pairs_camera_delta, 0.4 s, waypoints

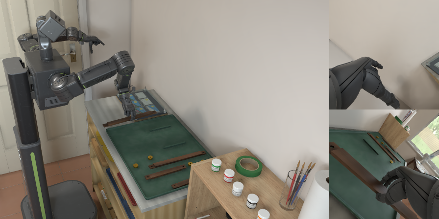R -198 46 1941, -6 85 52, 51 48 -71, 21, tips 14 23 105, 20 57 105, 6 56 105, -9 36 47, -18 35 43. L -450 -413 2240, 28 66 69, -76 59 -25, 60, tips 12 10 103, 13 -89 104, 6 -37 62, -8 -34 56, -18 -33 50. Base. Camera 2000, 6 -85 -52

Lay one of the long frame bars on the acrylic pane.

R: position x=-3 y=-3 z=+3 rotation rx=-0.4 ry=+0.1 rz=-0.2 grip=-14 thumb thumb_x=+1 thumb_y=+12 thumb_z=-3 index index_x=-1 index_y=-7 index_z=-2 middle middle_x=+0 middle_y=-6 middle_z=-2 ring ring_x=+0 ring_y=-1 ring_z=+0 little little_x=+0 little_y=+0 little_z=+0 | L: position x=-4 y=-1 z=+5 rotation rx=-0.2 ry=+0.1 rz=-0.1 grip=-1 thumb thumb_x=+0 thumb_y=+0 thumb_z=+0 index index_x=+0 index_y=+0 index_z=+0 middle middle_x=+0 middle_y=+0 middle_z=+0 ring ring_x=+0 ring_y=+0 ring_z=-1 little little_x=+0 little_y=+0 little_z=+0 | base forward=-12 left=+85 turn_left=+8.7
